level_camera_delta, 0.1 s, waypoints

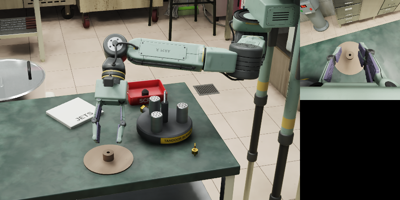R -107 729 1099, -6 69 -72, -100 0 9, 48. Base. Camera 803, 0 49 87, 100 0 0

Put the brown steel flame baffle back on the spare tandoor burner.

R500530499500500500500 B500500500
